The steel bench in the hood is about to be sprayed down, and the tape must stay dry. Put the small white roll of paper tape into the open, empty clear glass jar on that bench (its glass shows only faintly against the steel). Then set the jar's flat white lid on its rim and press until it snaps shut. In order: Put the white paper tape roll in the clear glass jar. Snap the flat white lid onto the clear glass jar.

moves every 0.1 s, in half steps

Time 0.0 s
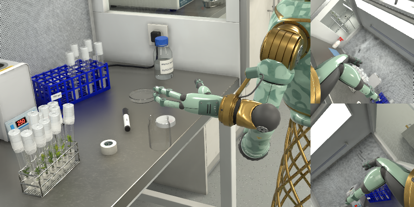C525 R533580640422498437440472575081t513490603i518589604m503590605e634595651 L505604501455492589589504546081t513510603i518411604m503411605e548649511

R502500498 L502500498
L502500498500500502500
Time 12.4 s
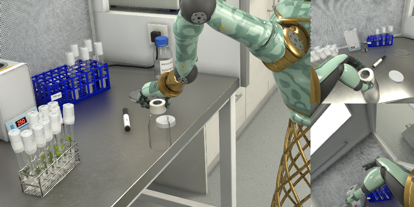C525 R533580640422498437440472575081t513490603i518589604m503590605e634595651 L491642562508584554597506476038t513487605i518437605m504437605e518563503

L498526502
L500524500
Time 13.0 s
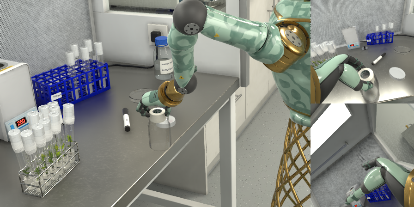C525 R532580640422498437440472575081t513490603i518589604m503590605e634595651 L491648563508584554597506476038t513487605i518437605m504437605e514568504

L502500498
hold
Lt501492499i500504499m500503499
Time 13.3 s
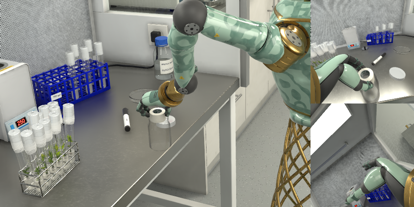C525 R533580640422498437440472575081t513490603i518589604m503590605e634595651 L491648563507584554597507476038t513487605i518437605m504437605e514568504

L502500498500498500500t500497500i500502500m500501500
L502500498500496500500t500501500i500499500m500499500
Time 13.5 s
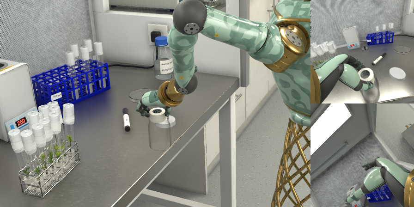C525 R533580640422498437440472575081t513490603i518589604m503590605e634595651 L491648563507584554597507477038t513488605i518437605m503437605e514568505

Lt500502500i500498500m500498500
L502498498500498500500t500503500i500497500m500497500
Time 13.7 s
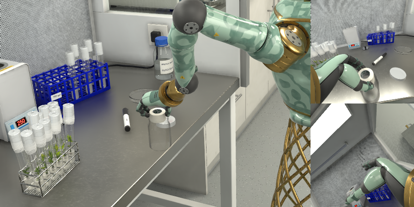C525 R533580640422498437440472575081t513490603i518589604m503590605e634595651 L491648563506584554597507478040t513489605i518436606m503436606e514568505

Lt500504500i500496500m500496500
L502496498500498500500t500511500i500488500m500488500
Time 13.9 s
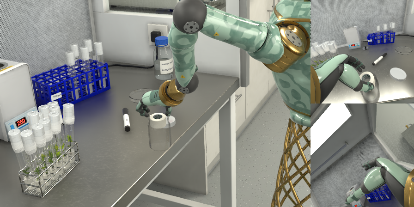C525 R533580640422498437440472575081t513490603i518589604m503590605e634595651 L491647563506584554597507479045t513491605i518433606m503434606e514567505

L502486504t500514500i500483500m500483500
L503478514
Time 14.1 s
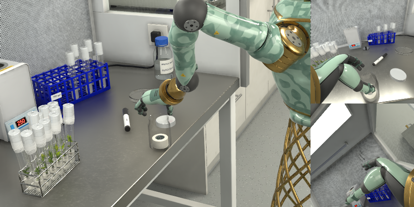C525 R532580640422498437440472575081t513490603i518589604m503590605e634595651 L491646563506584554598507479062t513499605i518424606m503425606e515566506

L507480536498498500500
L511490555494496501500
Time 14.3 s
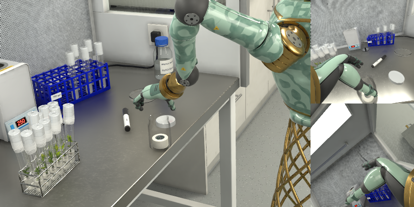C525 R532580640422498437440472575081t513490603i518589604m503590605e634595651 L491644565506584554598507480073t512504605i518418606m503418606e516563510

L512512569490494499500
L512534575488492499500
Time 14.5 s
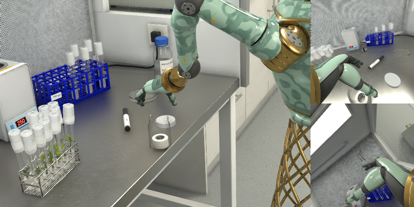C525 R533580640422498437440472575081t513490603i518589604m503590605e634595651 L492645574505586550598505482075t513505605i518417606m503417606e516562522

L512546569488492499500
L513550555490492499500
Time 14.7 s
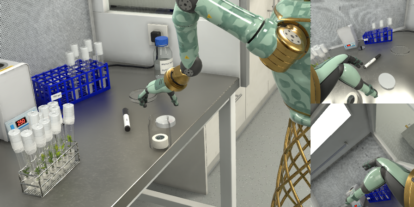C525 R533580641422498438440472575081t513490603i518589604m503590605e634595651 L494650583503589546599504485075t513505605i518417606m503417606e517564535

L511544537494494501500
L506536524496498500500
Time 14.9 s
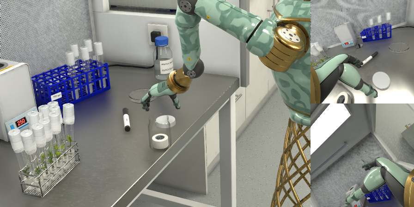C525 R533580641422498437440472575081t513490603i518589604m503590605e634595651 L495655588502590543599504487075t513505605i518417606m503417606e518568542

L503520510
L502506500
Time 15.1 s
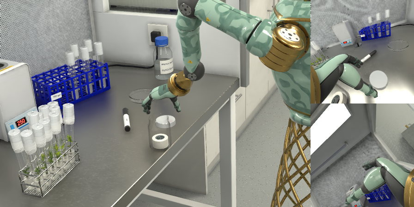C525 R533580640422498437440472575081t513490603i518589604m503590605e634595651 L495658589502591542599503487075t513505605i518417606m503417606e518571545

hold
hold
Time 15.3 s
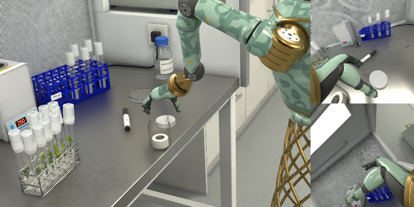C525 R533580640422498437440472575081t513490603i518589604m503590605e634595651 L495658589502590543599503487075t513505605i518417606m503417606e518571545

L503512508
L504526518
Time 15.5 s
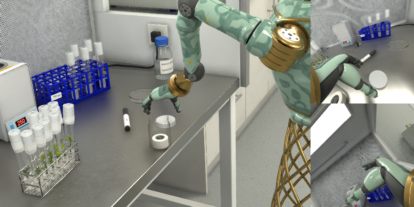C525 R533580640422498437440472575081t513490603i518589604m503590605e634595651 L495659590503590542599503487075t513505605i518417606m503417606e518572546

L502532522
L502534522
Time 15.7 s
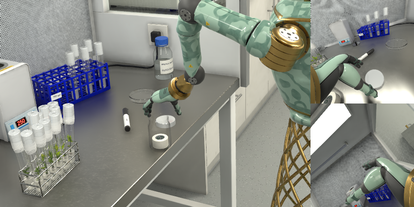C525 R533580640422498437440472575081t513490603i518589604m503590605e634595651 L495662592503591542599503487075t513505605i518417606m503417606e518576548

L504534518
L503530514
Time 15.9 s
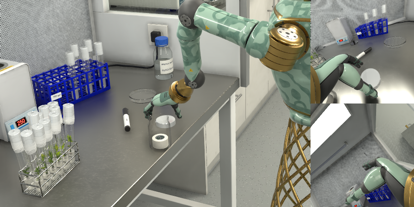C525 R533580641422498437440472575081t513490603i518589604m503590605e634595651 L496667595503591542599503487075t513505605i518417606m503417606e519579551

L503522508
L502516504
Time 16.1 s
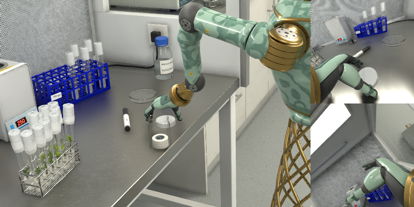C525 R533580641422498437440472575081t513490603i518589604m503590605e634595651 L496669597503590542599503487075t513505605i518417606m503417606e519582552

L502508500
L502502498
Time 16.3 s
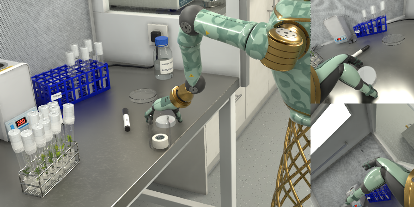C525 R533580640422498437440472575081t513490603i518589604m503590605e634595651 L496671597503590542599503487075t513505605i518417606m503417606e519583552

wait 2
Lt500493500i500508500m500508500
Lt500489500i500511500m500511500
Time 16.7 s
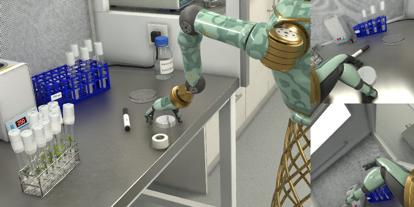C525 R533580640422498437440472575081t513490603i518589604m503590605e634595651 L496671597502590543599503487073t513504605i518418606m503418606e519583552

Li500510500m500511500
Lt500492500i500510500m500512500
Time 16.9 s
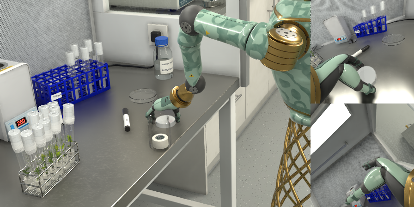C525 R533580640422498437440472575081t513490603i518589604m503590605e634595651 L496671597502590543599503487060t513497605i518425606m504425606e519583552

Lt500498500m500508500
Lt500494500i499503500m500501499
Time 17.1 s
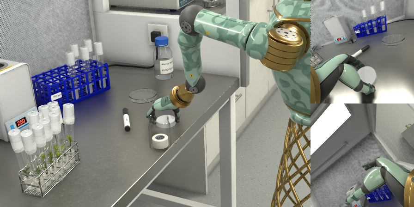C525 R533580640422498437440472575081t513490603i518589604m503590605e634595651 L496670597502590543599504487055t513497605i518429606m504429606e519583552

Lt501483499i499506499m500502499
Lt501476498i499509499m500503499
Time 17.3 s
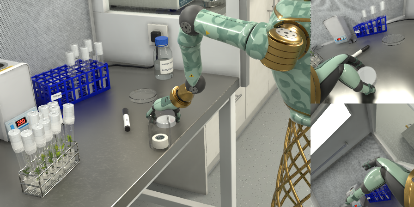C525 R533580640422498437440472575081t513490603i518589604m503590605e634595651 L496671597502590542599503487055t513496605i518429606m503428605e519583552

L499488494t501478498i500511499m500506499
L499466486t501478497i500515498m500510498
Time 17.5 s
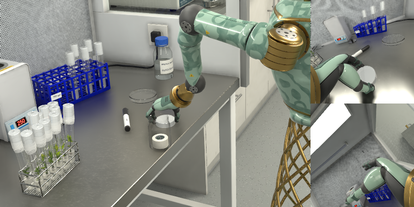C525 R533580640422498437440472575081t513490603i518589604m503590605e634595651 L496670597503591542599503487053t513494605i518428605m503427605e519582552

L500446478500494500500i500516498
L499430470500484500500t501478497m500510499
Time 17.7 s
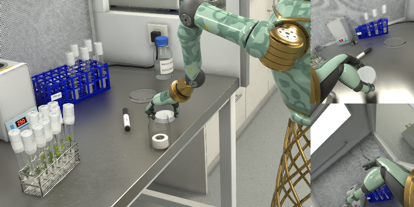C525 R532580640422498437440472575081t513490603i518589604m503590605e634595651 L496664595502590543599503489053t513494605i518429605m503428605e519577550

L499424466500476500500
L499426464500470500500
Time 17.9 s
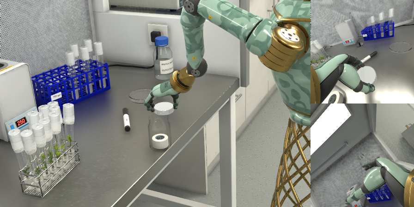C525 R533580640422498437440472575081t513490603i518589604m503590605e634595651 L495655591498590543600503498053t513494605i518429605m503429605e522568549

L499434462500468500500
L496442458500466500500
